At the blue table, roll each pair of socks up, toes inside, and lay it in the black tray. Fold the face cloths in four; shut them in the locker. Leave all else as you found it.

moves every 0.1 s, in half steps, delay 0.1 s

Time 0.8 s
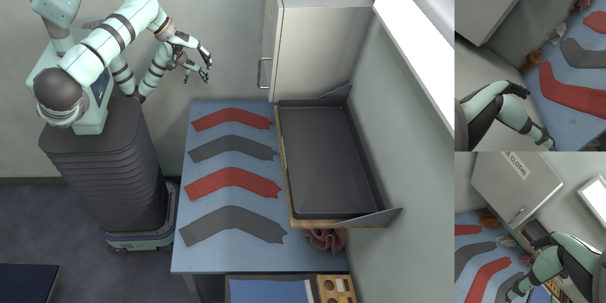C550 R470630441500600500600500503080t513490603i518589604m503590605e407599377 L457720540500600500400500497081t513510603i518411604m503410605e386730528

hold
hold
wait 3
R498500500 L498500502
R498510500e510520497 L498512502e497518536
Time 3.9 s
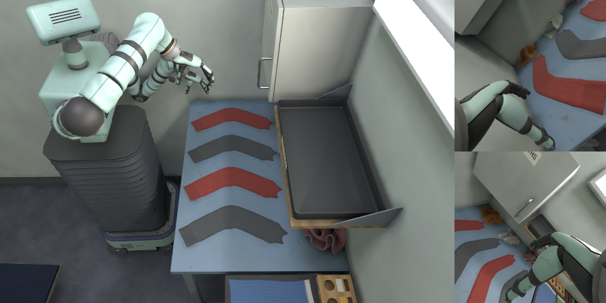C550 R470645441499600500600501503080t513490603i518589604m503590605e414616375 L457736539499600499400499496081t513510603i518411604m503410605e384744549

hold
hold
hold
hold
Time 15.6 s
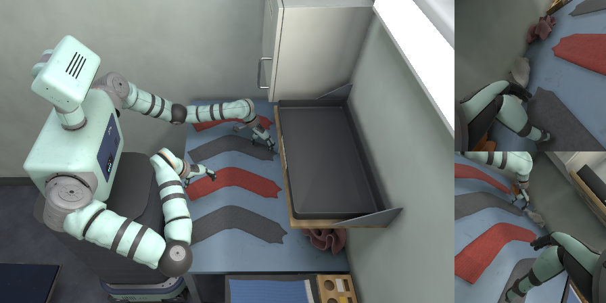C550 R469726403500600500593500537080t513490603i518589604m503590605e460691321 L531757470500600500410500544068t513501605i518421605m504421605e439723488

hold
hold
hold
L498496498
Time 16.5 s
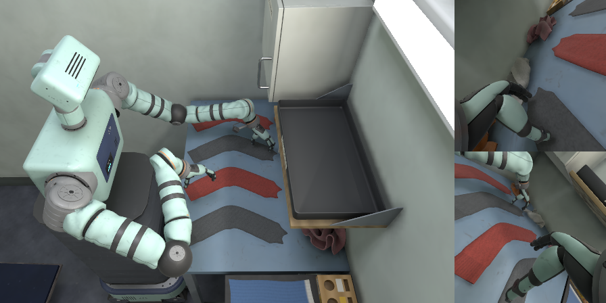C550 R468726403500600500593500537080t513490603i518589604m503590605e460691321 L531757470500600500410500544068t513501605i518421605m504421605e439723488

Le506478536
Le508464554
Le510456558
Le514450552
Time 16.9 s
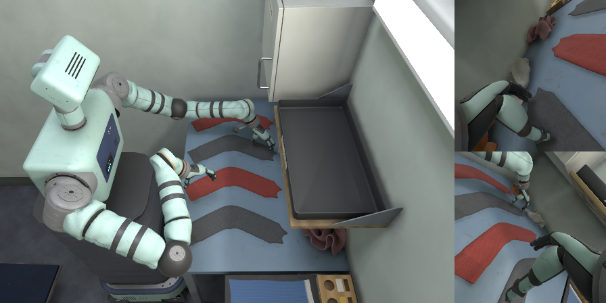C550 R468726403500600500593500537080t513490603i518589604m503590605e460691321 L531757470500600500410500544068t513501605i518421605m504421605e439719495

Le516446546
Le518442540
Le520442532
Le520440524
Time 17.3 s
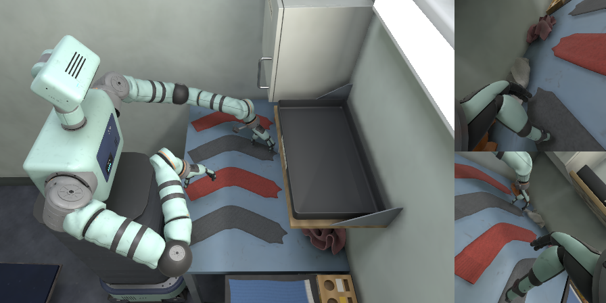C550 R468726403500600500593500537080t513490603i518589604m503590605e460691321 L531757470500600500410500544068t513501605i518421605m504421605e442708506

Le520444516
hold
Le508488500
L496498498
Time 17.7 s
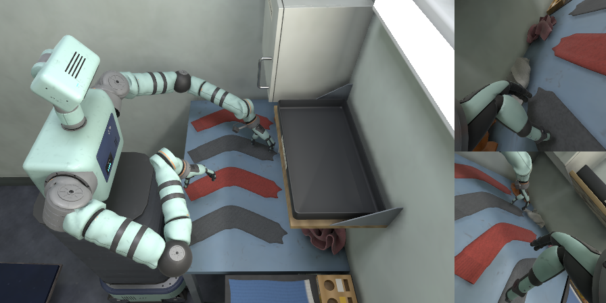C550 R468726403500600500593500537080t513490603i518589604m503590605e460691321 L531757470501600500410500544068t513501605i518421605m504421605e445697510

hold
hold
R496510528t500504501i500496501m500495500
R494524556500498502500i500490501m500490500
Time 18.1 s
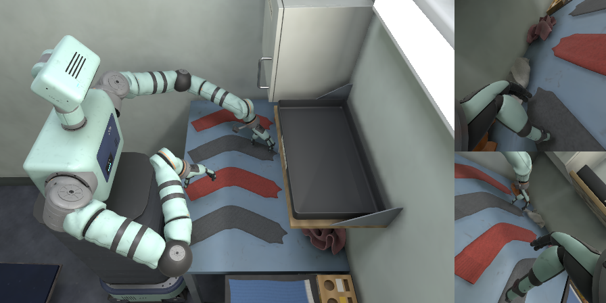C550 R468726403500600500593500537080t513490603i518589604m503590605e460691321 L531757470500600500410500544068t513501605i518421605m504421605e445696511

R494528566500496502500t500504501i500494501m500495500 L498496500
R494528566502496500500t500507500i500495500m500495500
R492528564502496498500t500506501i500499500m500499500
R492528564t500518502i500490501m500494500
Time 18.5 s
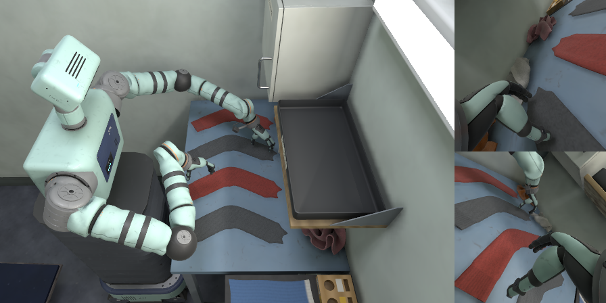C550 R468732417499600499592501539074t513495605i518581606m503583605e462696335 L531757470500600500410500544068t513501605i518421605m504421605e445696511

R492528564502496500500t500501500i500499500m500499500
R494528564502496500500t500512500i500492500m500496500
R494528564t500494498i500504499m500501500
R492528564502496498500t500495499
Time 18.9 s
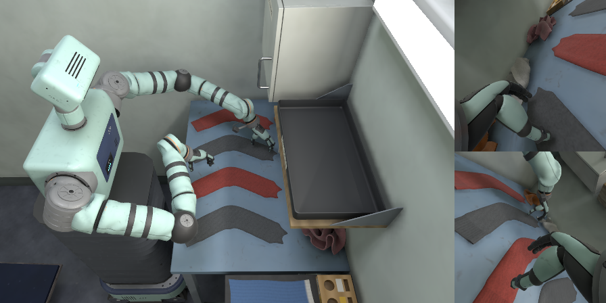C550 R467739431499600500591501542060t513504606i518576606m504579605e461700349 L531757470500600500410500544068t513501605i518421605m504421605e445696511

R494528564
R494528564502496500500
R494528564502496500500
R492528564e484498560
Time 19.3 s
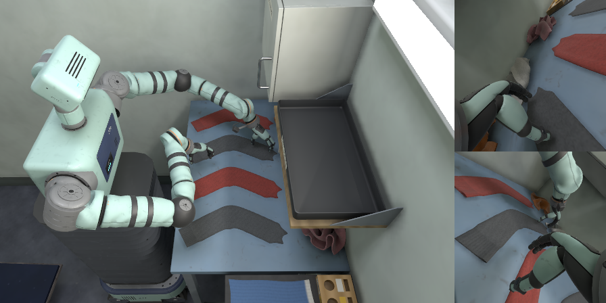C550 R465746446499600500590501544066t513500605i518579605m504580605e458703362 L531757470500600500410500544068t513501605i518421605m504421605e445696511

R492528564502496500500e490480562
R494528564e492464566
R494526564502496498500e488460570
R494524558e480464566
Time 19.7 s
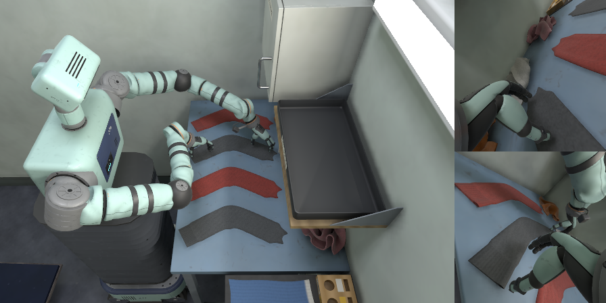C550 R464753461499600499589501546067t513500605i518579605m504580605e455699376 L531757470500600500410500544068t513501605i518421605m504421605e445696511

R496512534502498500500e486480540
R498500510e496492512
hold
hold
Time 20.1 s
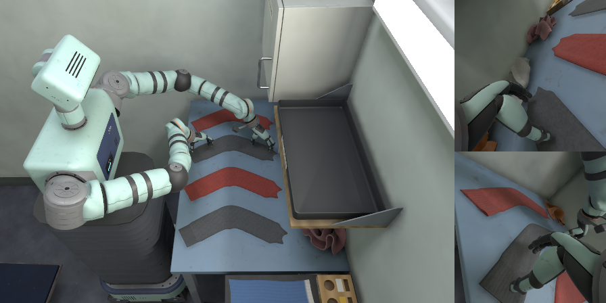C550 R464757469499600500588501547067t513500605i518579605m504580605e452695385 L531757470500600500410500544068t513501605i518421605m504421605e445697511

hold
hold
R498506498 L498504500
R498514498 L498512498
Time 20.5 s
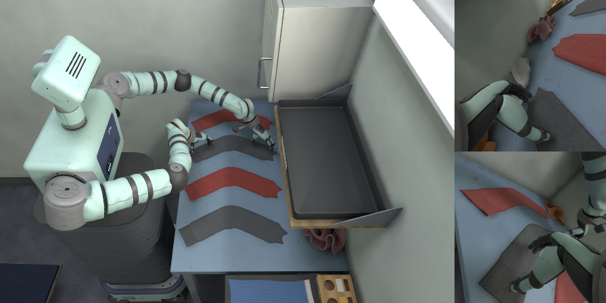C550 R464757469499600500588500548067t513500605i518579605m504580605e452694385 L531757470500600500410500544068t513501605i518421605m504421605e445696511

R498516498 L498516496
R500514498 L496514498
R498506498 L496508498
hold
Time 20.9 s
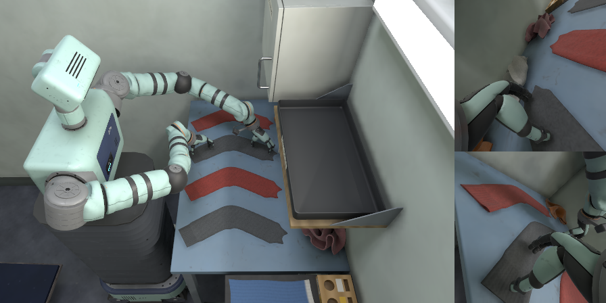C550 R464761469499600500588501547067t513500605i518579605m504580605e451696386 L531761470500600500410500544068t513501605i518421605m504421605e445698510

hold
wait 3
L498494498
hold
hold
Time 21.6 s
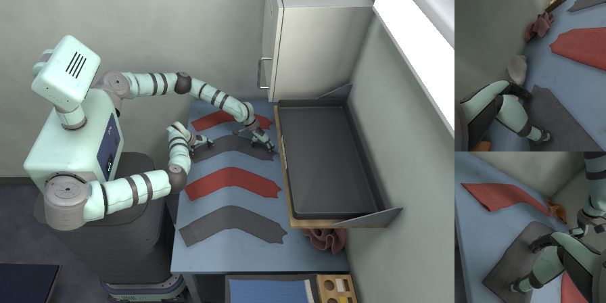C550 R464761469499600500588500547067t513500605i518579605m504580605e451697386 L531761470500600500410500544068t513501605i518421605m504421605e445699509

hold
R498500496 L496498498
R498502496 L496502498
R498502498 L498502498
R498502498 L498500498
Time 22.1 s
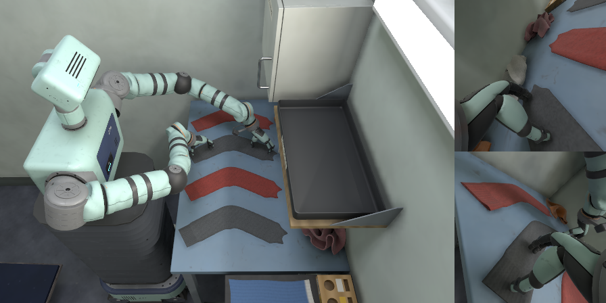C550 R464762469499600500588500547067t513500605i518579605m504580605e451697386 L531762470500600500410500544068t513501605i518421605m504421605e445699509

L498498498
hold
hold
R498498498 L498498498
R498500498 L498500498
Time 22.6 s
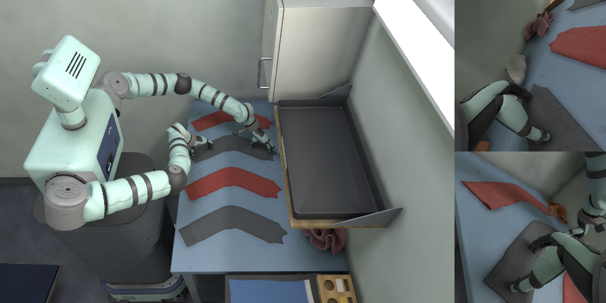C550 R464762469499600500588500547067t513500605i518579605m504580605e450697386 L531762470500600500410500544068t513501605i518421605m504421605e445699509

R498500498 L496502498
R498500498
L498498498
hold
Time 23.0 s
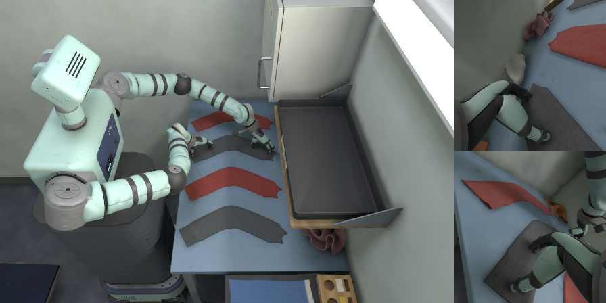C550 R464763469500600500588500547067t513500605i518579605m504580605e450698386 L531763470500600500410500544068t513501605i518421605m504420605e445700509

hold
R502498500t500502500i500496500m500497500 L496498500t500497500i500503500m500503500
R504498502t500505500i500494500m500495500 L492500500t500495500i500505500m500505500
R504498502m500495500 L492500500i500505500
R504498500t500505500i500494500m500495500 L492498502t500495500i500506500m500505500
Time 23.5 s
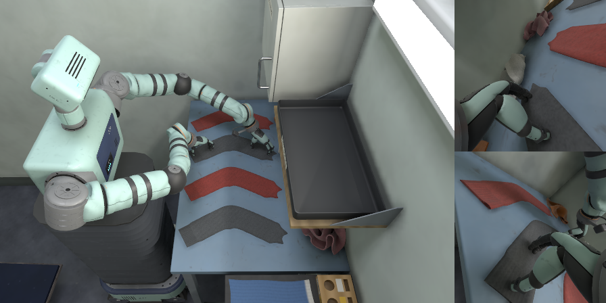C550 R464763469500600500588500548063t513501605i518576605m504577605e450698386 L530763470501600500410501544064t513499605i518423605m504422605e445700509

R504498500t500505500i500494500m500495500 L492498502t500495500i500506500m500505500
R504498500i500494500m500495500 L492500502t500495500i500506500m500505500
R504498500t500504500i500495500m500495500 L492500502t500495500i500505500m500505500
R504498502t500504500i500495500m500495500 L492498502t500495500i500505500m500505500
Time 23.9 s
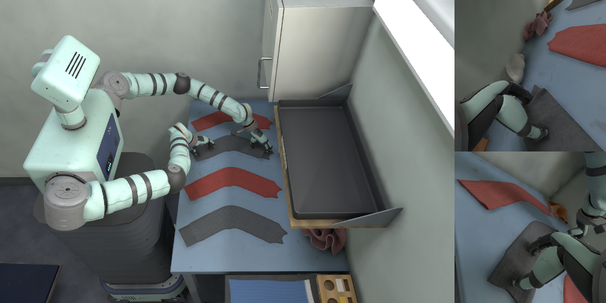C550 R466763470499600500588500547052t513506605i518570605m504572605e450697387 L529763471501600500410501544053t513494604i518429605m504428605e444700510

R504498502t500504500i500495500m500495500 L492500502t500495500i500505500m500505500
R502498500t500504500i500495500m500496500 L492500502t500495500i500505500m500505500
R502498500t500504500i500495500m500496500 L492500502t500495500i500505500m500505500
R504498502t500504500i500495500m500496500 L492500500t500496500i500505500m500505500
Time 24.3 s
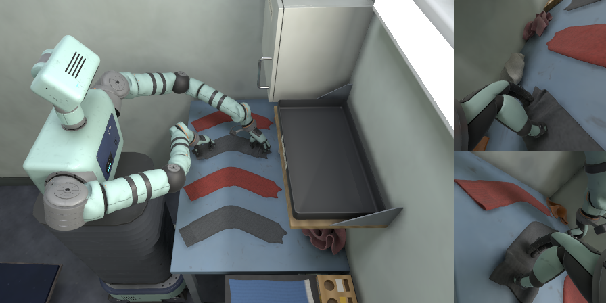C550 R467763471499600500588500547042t513510605i518565605m504566605e449697387 L528763471500600500410500544043t513489604i518435605m504433605e443700511

R504498502t500504500i500495500m500496500 L492500500t500496500i500505500m500505500
R504498502t500505500i500496500m500496500 L492500502t500496500i500505500m500505500
Ri500496500m500496501e492512500 L492500502t500496500i500505500m500504500
R502498500t500505500i500496500m500496501 L492500502t500496500i500505500m500504500
